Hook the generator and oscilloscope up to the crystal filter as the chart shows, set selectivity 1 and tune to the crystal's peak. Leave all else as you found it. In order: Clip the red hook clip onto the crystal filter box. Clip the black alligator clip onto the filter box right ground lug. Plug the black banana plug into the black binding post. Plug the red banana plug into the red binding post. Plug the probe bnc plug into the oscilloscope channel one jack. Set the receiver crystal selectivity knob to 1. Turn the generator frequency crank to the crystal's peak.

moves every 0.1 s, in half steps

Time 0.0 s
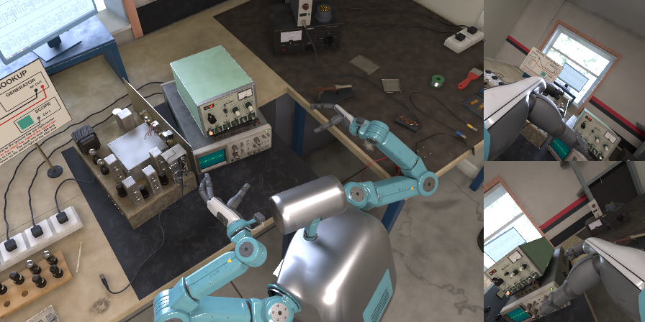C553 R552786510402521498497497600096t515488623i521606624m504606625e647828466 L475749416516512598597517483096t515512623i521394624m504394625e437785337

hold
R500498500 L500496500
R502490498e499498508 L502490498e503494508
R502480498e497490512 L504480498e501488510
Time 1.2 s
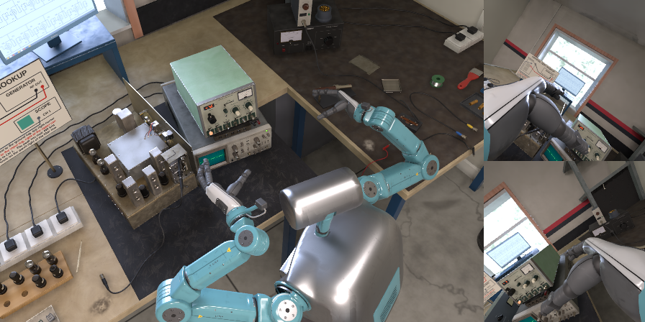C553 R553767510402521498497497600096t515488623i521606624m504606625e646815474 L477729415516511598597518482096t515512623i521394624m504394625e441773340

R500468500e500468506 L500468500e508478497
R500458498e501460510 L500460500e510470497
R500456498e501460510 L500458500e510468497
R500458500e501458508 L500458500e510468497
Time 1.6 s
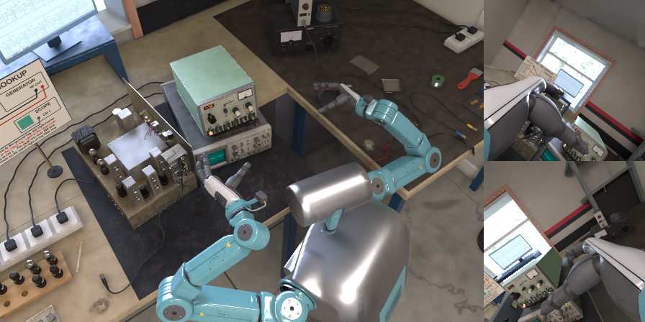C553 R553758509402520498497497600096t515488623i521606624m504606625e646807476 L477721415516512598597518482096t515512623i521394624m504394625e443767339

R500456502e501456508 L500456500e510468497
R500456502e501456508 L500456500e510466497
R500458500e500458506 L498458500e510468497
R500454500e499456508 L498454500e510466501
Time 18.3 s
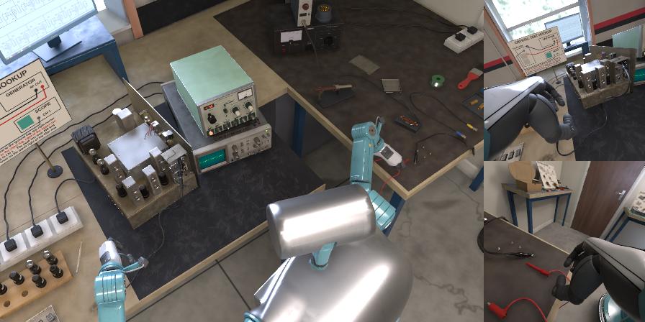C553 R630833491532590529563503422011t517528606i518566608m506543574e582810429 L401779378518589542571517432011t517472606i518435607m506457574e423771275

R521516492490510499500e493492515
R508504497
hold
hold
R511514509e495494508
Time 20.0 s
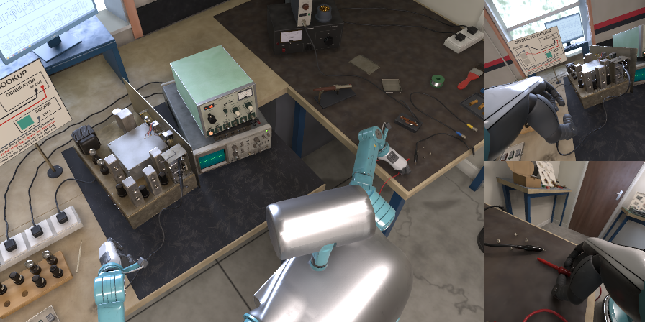C553 R639848497534590526560500420011t517529606i518566607m506543574e583804436 L401779377518589542571517432011t517472606i518435607m506457574e423771275

R500506500
hold
hold
Rt500504500i500496500
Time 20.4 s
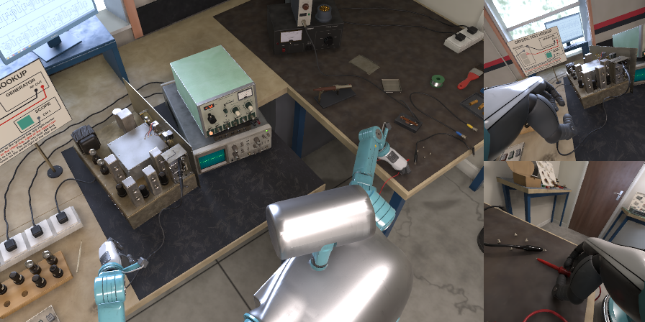C553 R639847497534590526560500420010t517529606i517566608m506543574e583804436 L401779377518589542571517432011t517472606i518435607m506457574e423771276

Ri500495500
Rt500504500
Rt500503500i501495500
Ri501495500
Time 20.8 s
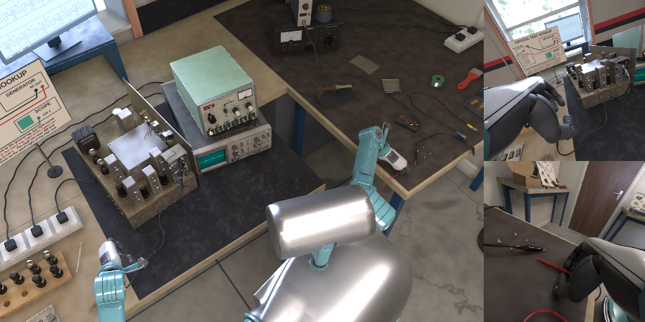C553 R639848497534590526560500420006t518532606i518561608m506543574e583804436 L401779377518589542571517432011t517472606i518435607m506457574e423771276

Rt500503500i501495500
Ri500495500
Rt499503500i500495500
Rt500500499i500499499
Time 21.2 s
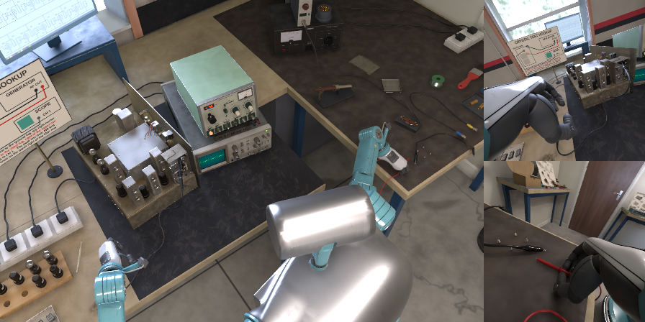C553 R639847497534590526560500420002t518533607i518557608m506543574e583804436 L401779377518589542571517432011t517472606i518435607m506457574e423771276

Rt500502498i501498498m500500498
Rt500504498i501496498m500500497
Rm500500497
Rt500504499m500500497
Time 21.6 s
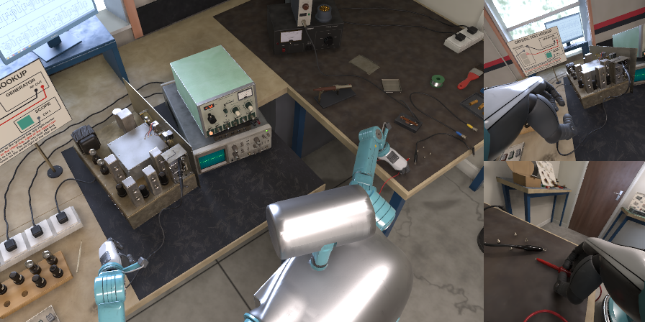C553 R639848497534590526560500420001t518534606i519557607m506544572e583804436 L401779378518589542571517432011t517472606i518435607m506457574e423771276

Ri501495498m500500497
hold
Rt500504498m500500497
hold
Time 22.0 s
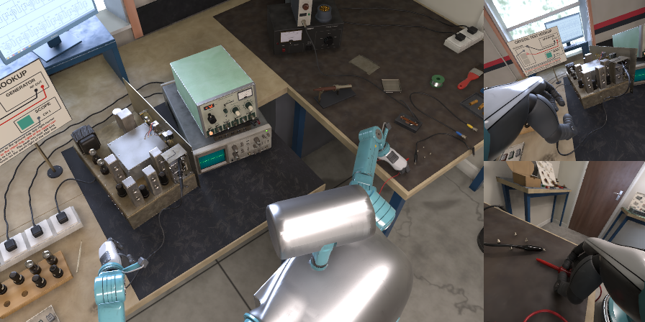C553 R639848497534590526560500420000t518535606i519556607m506544568e583804436 L401779378518589542571517432011t517472606i518435607m506457574e423771275

R500500500t500506497i500493497m500500497
R500486500t500509496i501491495m500500497
R498464500i501492496m500500497
R498440500t500506498i501494497m500501498 L500500500
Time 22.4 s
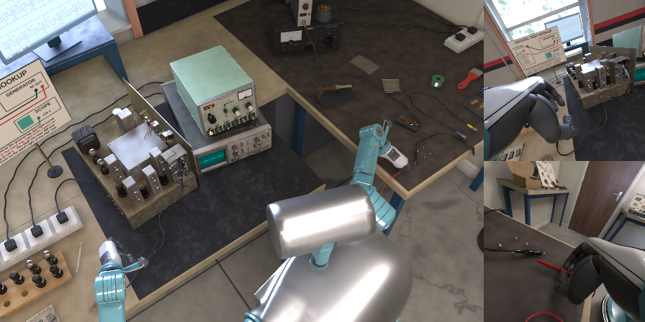C553 R639843497534591526560500420000t518535606i519556607m506544564e583804436 L401779378518589542571517432011t517472606i518435607m506457574e423771276

R494420504504500498500t501504499i501496498m500501498
R489400511510502495500i501495498e473488518
R483386517516504495500t501506497i501494497e442476533
R479382518520506494500t501507497i501493497e425464544
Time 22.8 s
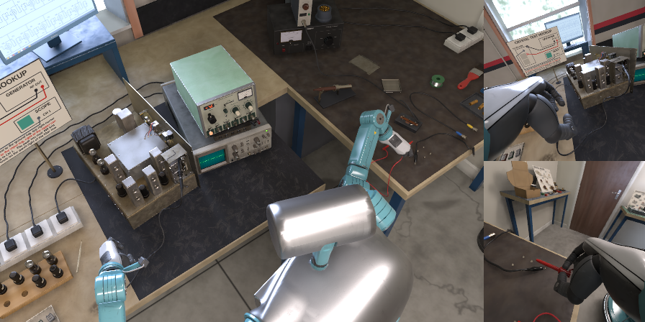C553 R636820500537587533559506419001t518535606i519556608m506545563e577801440 L402779378518589542571517432011t517472606i518435607m506457574e423771276

R479380518521506492500t501508496i502492496e423452544
R481380520521504490500t501509496i502491495e439448541
R482380522519500490500t501510495e451446536
R482380522519498490500i501491494e468452533
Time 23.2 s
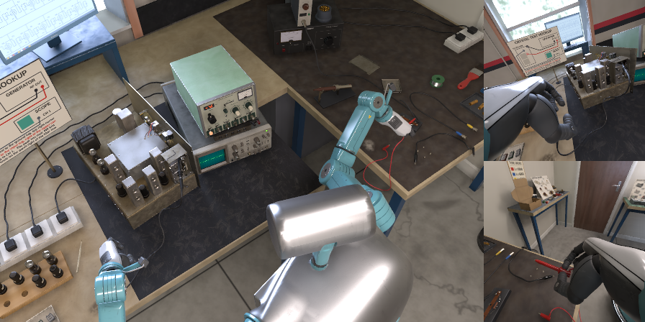C553 R633798504541580544558514420000t518535606i520555608m506545563e563791449 L402779378518589542571517432011t517472606i518435607m506457574e423771276

R482380522521496490500
R484380521523496490500t501509496i501492495
R483380519523494490500
R483380517523492488500
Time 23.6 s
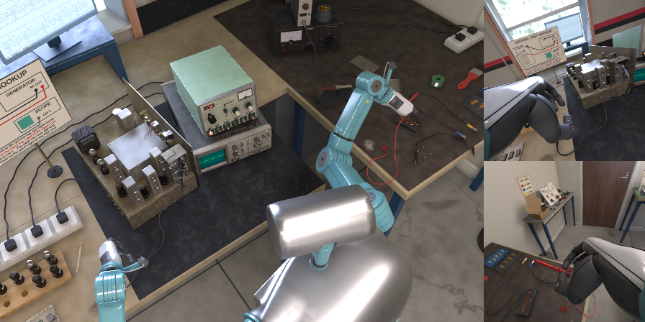C553 R629768509545567559563523426000t518535606i520555608m506545563e561781455 L402779378518589542571517432011t517472606i518435607m506457574e422772276

R483380517523490486500t501508496
R485380515525490486500i500493496
R487380513525490486500
R487380511525490484500t501509496i501492495
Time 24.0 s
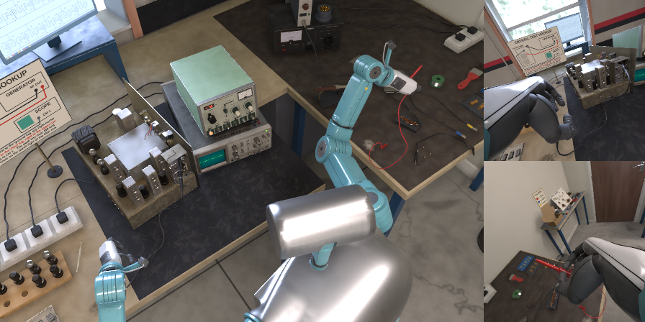C553 R626741513546551573570529435000t518535606i519555608m506545563e559770459 L401779378518589542571517432011t517472606i518435607m506457574e422772276

R485380507527490482500t501510495i502491494
R484382505527490482500
R482382501526490480500
R478382498526490480500e500462506
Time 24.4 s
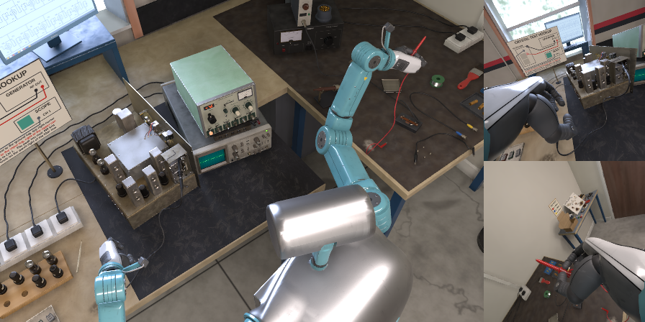C553 R622715514546529584579530446000t518535606i519555608m506545563e559760461 L401779378518589542571517432011t517472606i518435607m506457574e422772276

R469384494528488478500e502464506
R463386491528488476500
R457390487526488476500
R453390486526490476500
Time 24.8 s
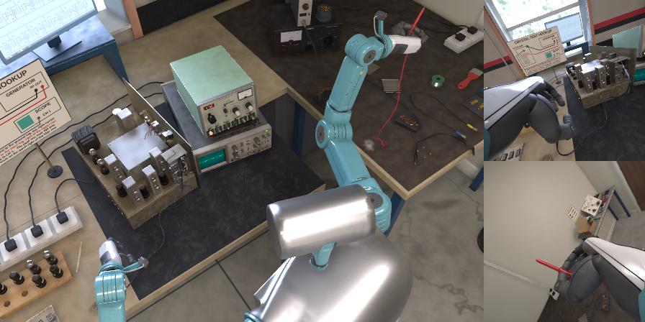C553 R614690512542505591587525458000t518535606i519555608m506545563e558752462 L401779378518589542571517432011t517472606i518435607m506457574e423771276

R457400485524490478500
R465420489519492482500
R475446492513494487500
R488474497t502509496i502492495
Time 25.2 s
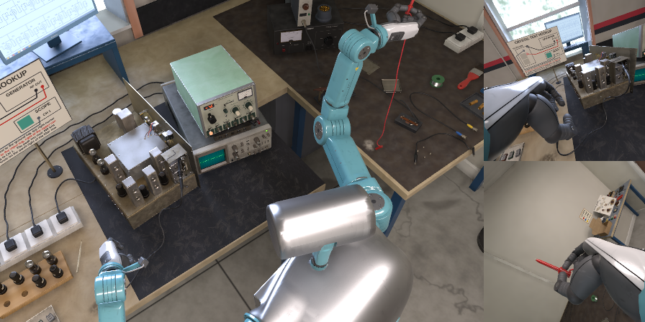C553 R607674510537489592592519466000t518535606i519555608m506545563e556746462 L401779378518589542571517432011t517472606i518435607m506457574e423771276

Rt501506498i501494497
R500502502502500500500t501504499i501496498
R502502500t500504498
hold
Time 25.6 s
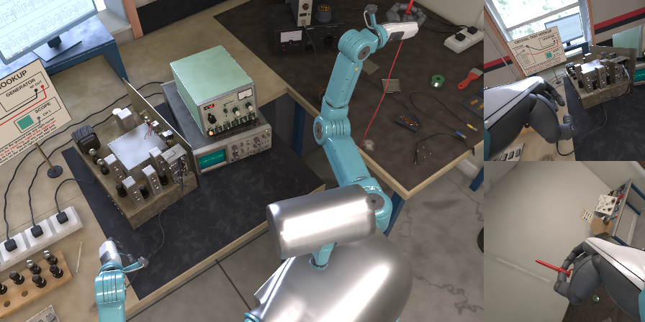C553 R607674510537488592592519466001t518534606i519556608m506545563e556746462 L401779378518589542571517432011t517472606i518435607m506457574e423771276

R500500500
hold
hold
hold
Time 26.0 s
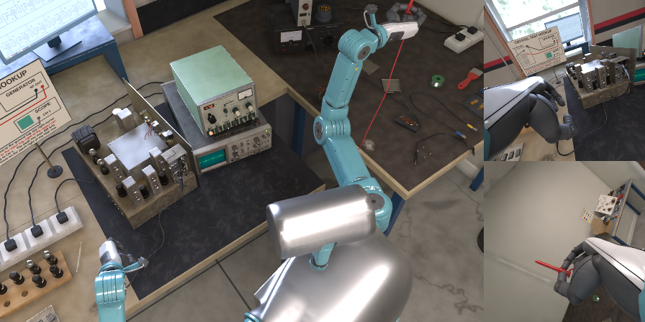C553 R607674510537488592592519466001t518534606i520556608m506545563e556746462 L401779378518589542571517432011t517472606i518435607m506457574e423771276

hold
hold
hold
hold
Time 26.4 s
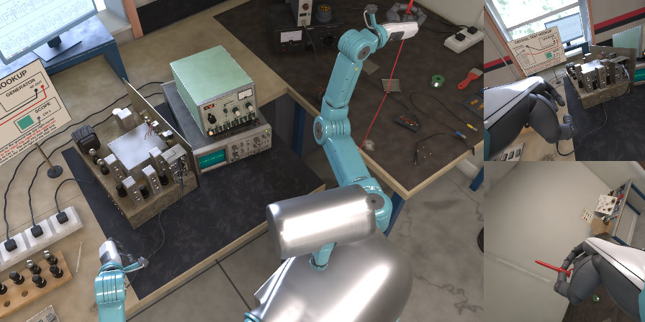C553 R607674510537488592592519466001t518534606i520556608m506545563e556746462 L401779378518589542571517432011t517472606i518435607m506457574e423771276

hold
hold
hold
hold
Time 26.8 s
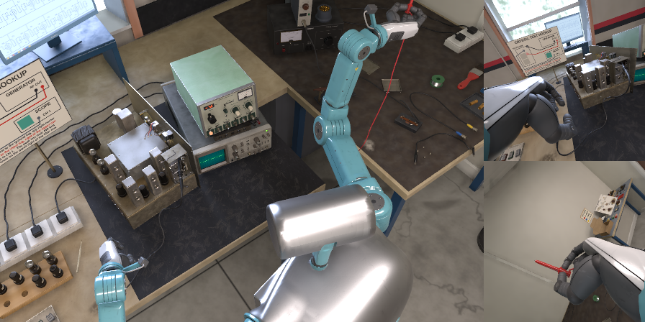C553 R607674510537488592592519466001t518534606i520556608m506545563e555746462 L401779378518589542571517432011t517472606i518435607m506457574e423771276

hold
hold
hold
hold
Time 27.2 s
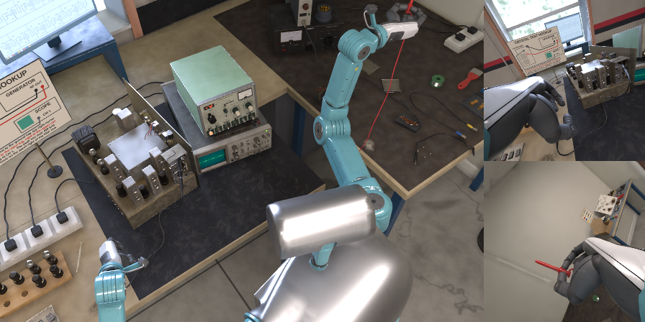C553 R607674510537488592592519466001t518534606i520556608m506545563e556746462 L401779378518589542571517432011t517472606i518435607m506457574e423771276

hold
hold
hold
hold
